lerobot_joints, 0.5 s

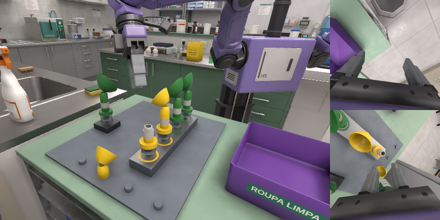R joints 142 11 -78 85 89 -97 22, 384 -642 238, 40 8 -91, 90 16 41, 32. L joints 152 13 56 91 1 -100 86, 424 18 282, 0 0 -100, 0 100 0, 94. Torso joints 733. Base. Camera 810 -666 371, -88 19 -44, 20 98 4
{"right_j1.pos": 142.1, "right_j2.pos": 11.0, "right_j3.pos": -77.6, "right_j4.pos": 84.7, "right_j5.pos": 89.4, "right_j6.pos": -97.4, "right_j7.pos": 21.6, "right_grip.pos": 34, "left_j1.pos": 151.8, "left_j2.pos": 12.7, "left_j3.pos": 56.4, "left_j4.pos": 91.2, "left_j5.pos": 0.6, "left_j6.pos": -100.1, "left_j7.pos": 86.2, "left_grip.pos": 100, "t1.pos": 732.8, "forward.pos": 0.0, "left.pos": 0.0, "turn_left.pos": 0.0}

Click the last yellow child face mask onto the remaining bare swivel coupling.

{"right_j1.pos": 135.6, "right_j2.pos": 11.2, "right_j3.pos": -79.9, "right_j4.pos": 80.4, "right_j5.pos": 91.4, "right_j6.pos": -88.8, "right_j7.pos": 41.8, "right_grip.pos": 34, "left_j1.pos": 151.8, "left_j2.pos": 12.6, "left_j3.pos": 56.4, "left_j4.pos": 91.2, "left_j5.pos": 0.5, "left_j6.pos": -100.0, "left_j7.pos": 86.2, "left_grip.pos": 100, "t1.pos": 733.2, "forward.pos": 0.1, "left.pos": 0.0, "turn_left.pos": 0.0}
